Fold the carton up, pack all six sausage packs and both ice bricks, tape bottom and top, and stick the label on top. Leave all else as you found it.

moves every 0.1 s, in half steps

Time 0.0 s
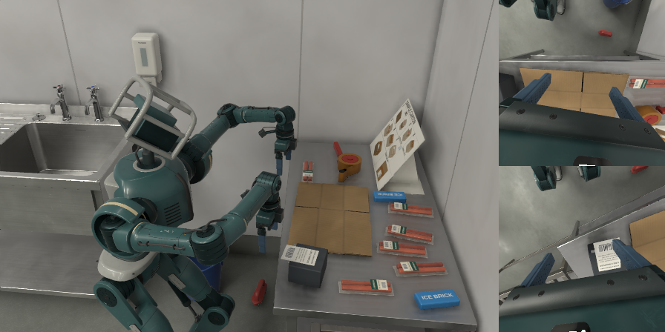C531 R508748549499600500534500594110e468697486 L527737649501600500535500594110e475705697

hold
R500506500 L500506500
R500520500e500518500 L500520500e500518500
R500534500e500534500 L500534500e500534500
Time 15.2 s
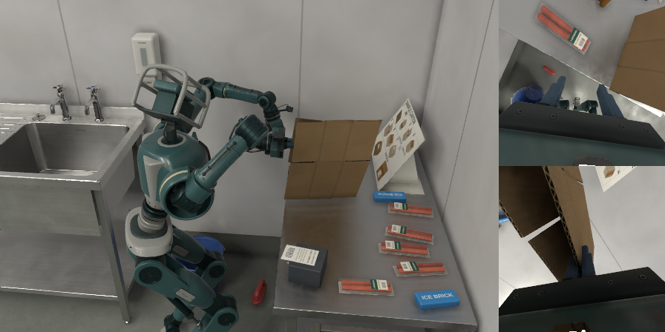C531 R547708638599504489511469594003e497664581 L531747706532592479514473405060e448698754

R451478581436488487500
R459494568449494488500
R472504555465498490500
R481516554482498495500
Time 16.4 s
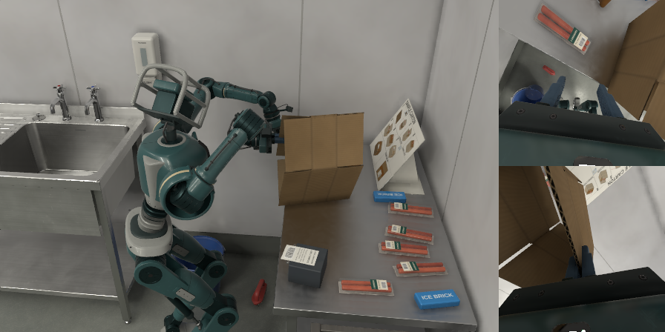C531 R538714656600503495506454589003e495668600 L531747706532592479514473405060e448698754

R508548468547500519500e522506464
R507554471547500519500
R508558473547498519500
R508560476547498519500
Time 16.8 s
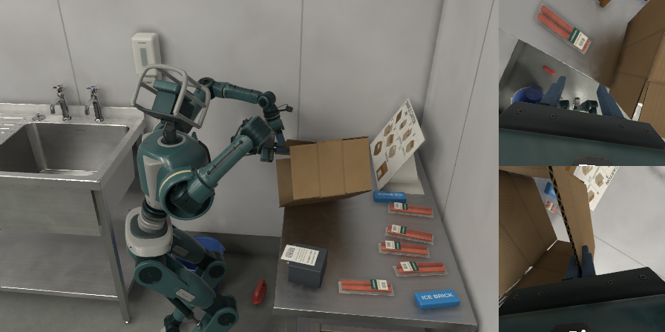C531 R539722652599513500509428569004e501671593 L531747706532592479514473405060e448698754

R507562478545500518500
R505566482545500518500
R506568484544500516500
R504568488544500516500
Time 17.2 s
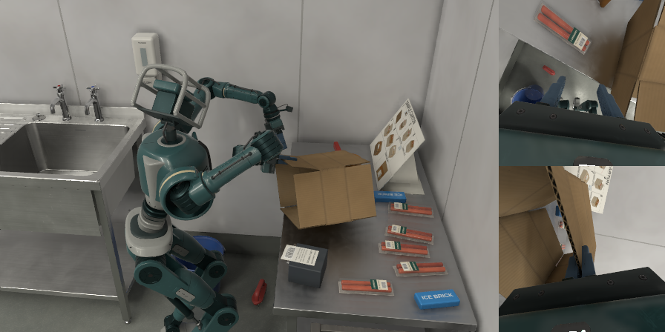C531 R540735648597522509518407533003e509680586 L531747706532592479514473405060e448698754

R504568492544502516500
R502558496536502514500
R502544496524502511500
R502526496510502508500
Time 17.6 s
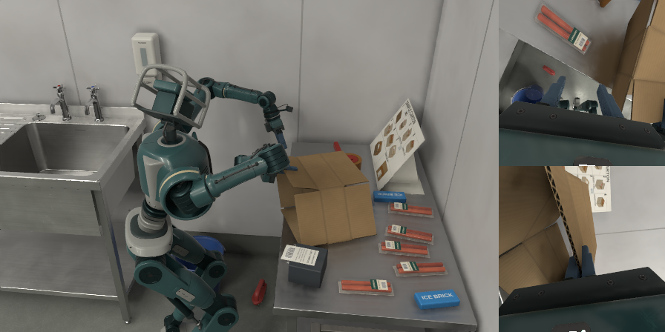C531 R540745648595525516524403508003e514690582 L531747706532592479514473405060e448698754

R501514494501502504500
hold
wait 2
R499498498e499490503 L500494500e500492500
R499488498e499478503 L500482500e500480500
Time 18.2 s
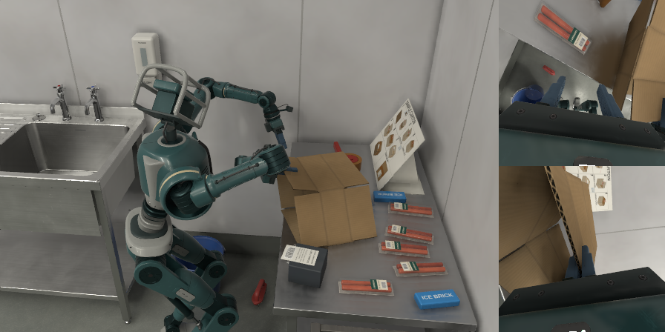C531 R540745648595526515525404508003e515691582 L531746706532592479514474405060e448697754

R499472498e498466501 L500468500e500466500
R500458500e499458496 L500458500e500460500
R500448500e498452494 L500448500e500456500
R500448500e499452496 L500450500e500456500
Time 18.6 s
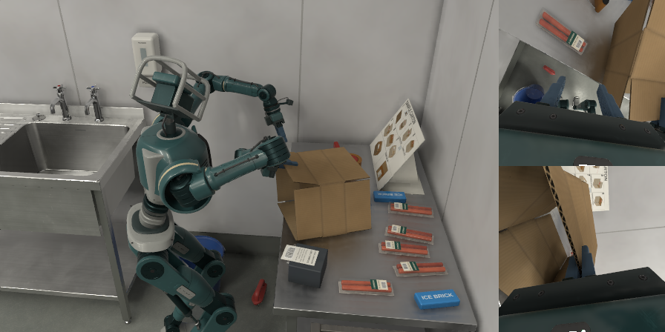C531 R540737648595527515526404509003e514682582 L531738706532592479514473405060e448689754

R500450500e499454498 L500452500e500454500
R500456500e500456500 L500456500e500456500
R500456500e500456500 L500458500e500458500
R500456500e500458500 L500460500e500458500
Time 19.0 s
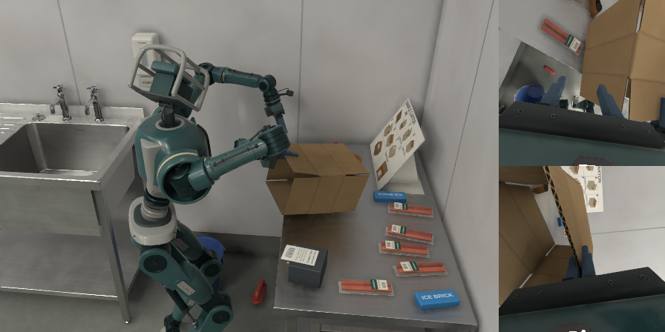C531 R540727648595528515526404509003e514672581 L531728706532592479514474405060e448680754

R500456500e500458500 L500460500e500458500
R500460500e501458502 L500458500e500458500
R500458500e501458502 L500458500e500458500
R500458500e501458502 L500458500e500458500
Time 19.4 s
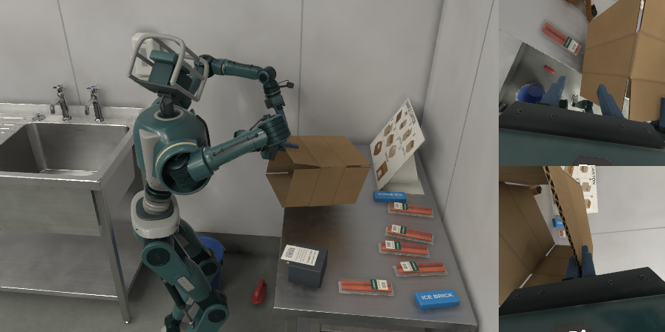C531 R540718648595527515526404509003e514663582 L531719706532592479514474405060e448671754

R500458500e500458500 L500458500e500458500
R500460500e500460500 L500460500e500458500
R500462500e501462502 L500464500e500460500
R500470500e502466506 L500472500e499462503
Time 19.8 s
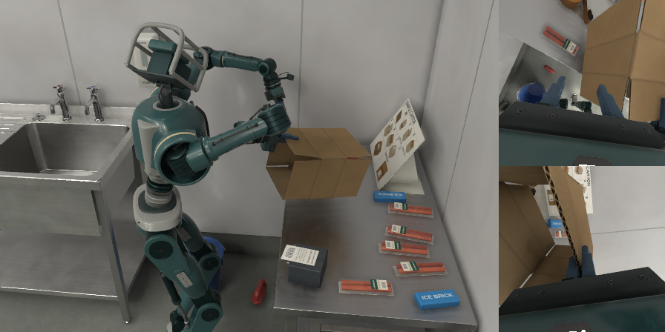C531 R540709648595527515526404509003e515655582 L531710706532592479514474405060e448662754

R500484500 L499486498e501480502
Le498494501
hold
hold
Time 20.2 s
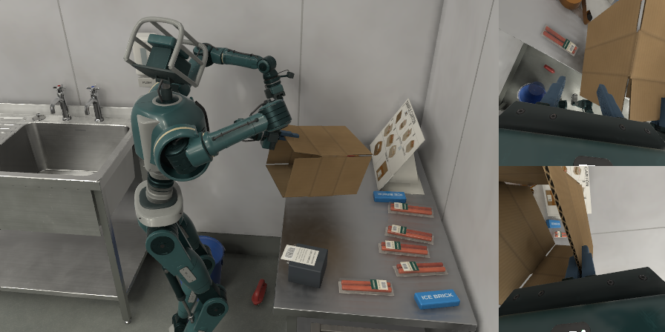C531 R540708648595527515526404509003e515652582 L531708706532592479514473405060e448659754

hold
R500498500498500501500 L500498500500498500540
R501500502494496509500 L497500499497492502500
R501502504490492521500 L492500496493486504500
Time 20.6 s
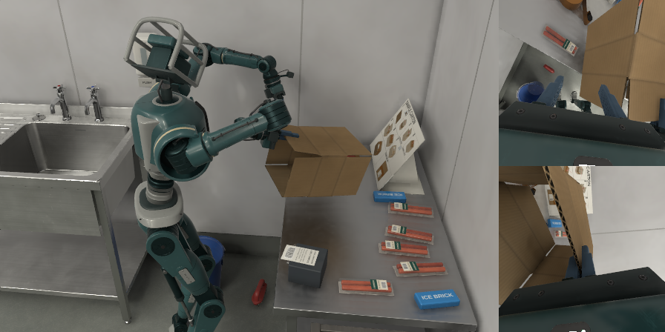C531 R540708648594531515529405512003e515652581 L531708706532592479517473405072e448659754

R501504504483488535500 L487500492491476508500
R502504506477484544500 L482500488489470509500
R499504506476480550500 L481500486488466511500
R497502507476480550500 L482500488486466512500
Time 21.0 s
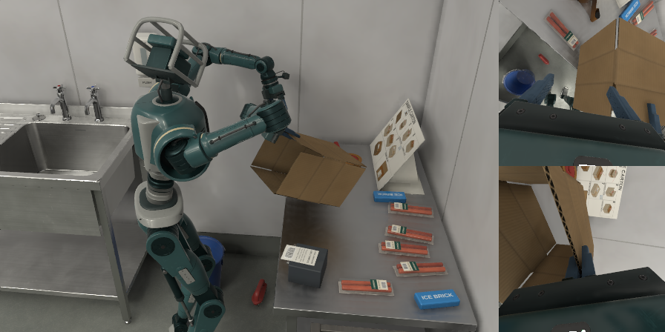C531 R540709649577561517555422530003e513648571 L528708704531593478538467413100e447659754

R496502505476480550500 L482500488486466512500e491492501
R496500505474480551500 L483500489485466510500e491492501
R495500503474480551500 L482500488487466509500
R492502503473482554500 L482502488488466511500
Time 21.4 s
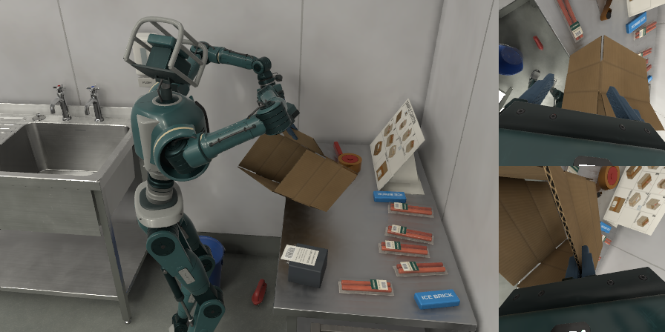C531 R539709650547588513573454551003e513648569 L524708701529593476561463430100e445658755

R491502501472482555500 L482502488486466512500
R491498501474480551500 L485500488486466512500
R493496500479484540500 L482500488488466511500
R494498499486488529500 L482500488488466511500
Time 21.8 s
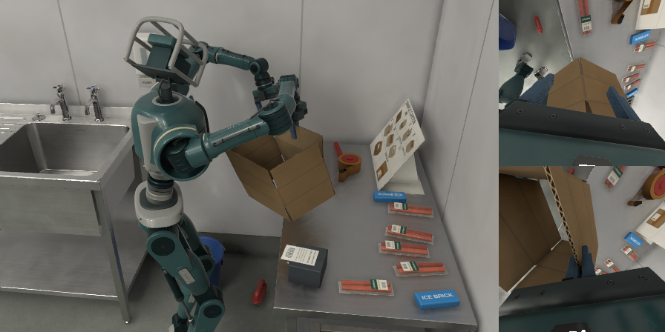C531 R538709650511599499575493566003e515653578 L520709699528592474579462451100e443658755

R497498499493494514500 L482500488486466512500e491494501
L484500487486466512500e491494501
L483500485488466511500e491494501
R500498500498500501500 L482500488488466511500e491496501
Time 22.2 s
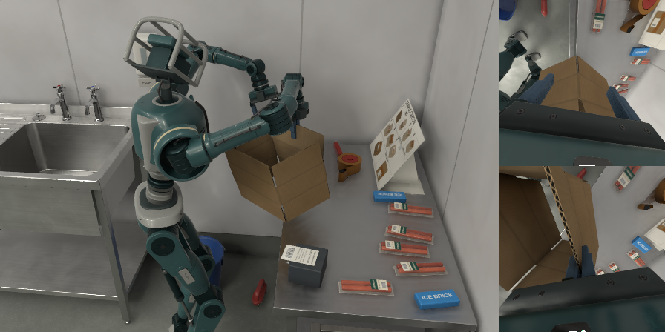C531 R537709650504600496574499568003e516654580 L517709696528592473591466477100e441657756

L483498489486466512500e489496502
R500500500 L482500488486466512500
L484502487488466511500
L484500487488466511500
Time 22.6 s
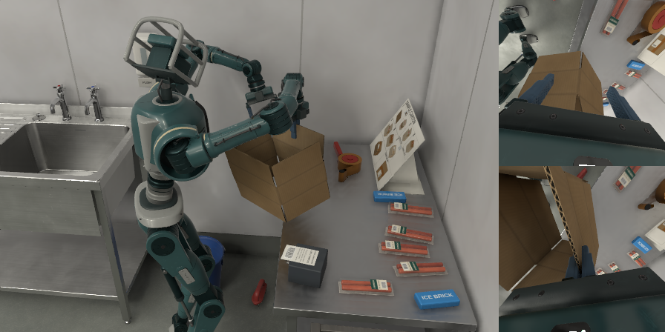C531 R538709650504600496573500568003e516654580 L513709693528591471596472504100e439656756

L482500488485466510500
L482500488485466510500
L484500487488466511500
L484500487488466511500e492492498
